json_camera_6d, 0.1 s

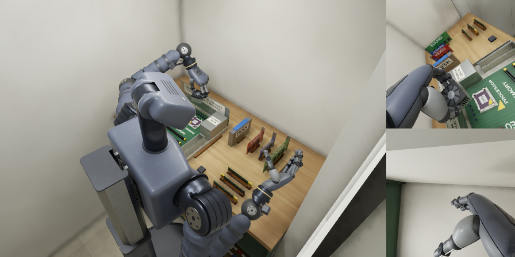R 307 85 947, 0 -100 1, 100 0 4, 96, tips 15 -12 123, 21 106 124, 4 106 125, -13 107 122, -28 104 102. L 25 -173 1383, 1 69 73, -73 -49 48, 48, tips 14 -16 124, 24 -80 125, 6 -76 125, -10 -42 56, -22 -42 51. Base. Camera 1088, -2 -69 -72
{"right": {"position": [0.307, 0.085, 0.947], "rotation": [0.045, -0.010, -0.999, 0.999, 0.003, 0.045], "gripper": 0.096, "thumb": [0.015, -0.012, 0.123], "index": [0.021, 0.106, 0.124], "middle": [0.004, 0.106, 0.125], "ring": [-0.013, 0.107, 0.122], "little": [-0.028, 0.104, 0.102]}, "left": {"position": [0.025, -0.173, 1.383], "rotation": [-0.687, 0.536, -0.491, -0.727, -0.493, 0.479], "gripper": 0.048, "thumb": [0.014, -0.016, 0.124], "index": [0.024, -0.080, 0.125], "middle": [0.006, -0.076, 0.125], "ring": [-0.010, -0.042, 0.056], "little": [-0.022, -0.042, 0.051]}, "base": [0.000, 0.000, 0.000]}

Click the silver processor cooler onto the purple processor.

{"right": {"position": [0.308, 0.085, 0.947], "rotation": [0.045, -0.010, -0.999, 0.999, 0.005, 0.045], "gripper": 0.096, "thumb": [0.015, -0.012, 0.123], "index": [0.021, 0.106, 0.124], "middle": [0.004, 0.106, 0.125], "ring": [-0.013, 0.107, 0.122], "little": [-0.028, 0.104, 0.102]}, "left": {"position": [0.016, -0.141, 1.398], "rotation": [-0.706, 0.515, -0.487, -0.709, -0.503, 0.495], "gripper": 0.033, "thumb": [0.019, -0.052, 0.113], "index": [0.023, -0.062, 0.122], "middle": [0.005, -0.058, 0.119], "ring": [-0.011, -0.042, 0.056], "little": [-0.022, -0.042, 0.051]}, "base": [0.000, 0.000, 0.000]}
